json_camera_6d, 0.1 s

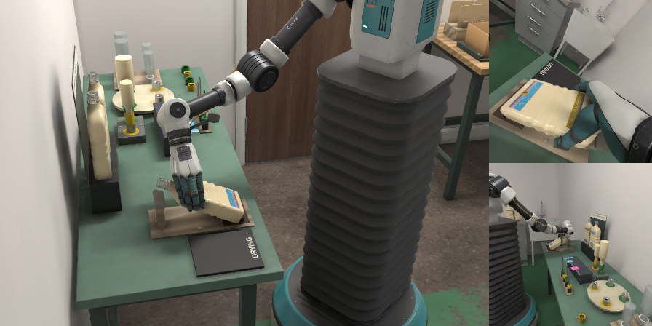R -129 81 1555, 9 85 52, 24 49 -84, 96, tips 16 -10 122, 21 106 123, 4 108 122, -13 108 121, -28 104 102. Base. Camera 987, 1 -85 -53
{"arm": {"position": [-0.129, 0.081, 1.555], "rotation": [0.967, -0.201, 0.157, 0.238, 0.491, -0.838], "gripper": 0.096, "thumb": [0.016, -0.010, 0.122], "index": [0.021, 0.106, 0.123], "middle": [0.004, 0.108, 0.122], "ring": [-0.013, 0.108, 0.121], "little": [-0.028, 0.104, 0.102]}, "base": [0.000, 0.000, 0.000]}

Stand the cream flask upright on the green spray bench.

{"arm": {"position": [-0.127, 0.048, 1.553], "rotation": [0.933, -0.196, 0.303, 0.354, 0.334, -0.873], "gripper": 0.088, "thumb": [0.015, 0.003, 0.125], "index": [0.020, 0.098, 0.125], "middle": [0.004, 0.105, 0.123], "ring": [-0.013, 0.104, 0.122], "little": [-0.028, 0.104, 0.103]}, "base": [0.000, 0.000, 0.000]}
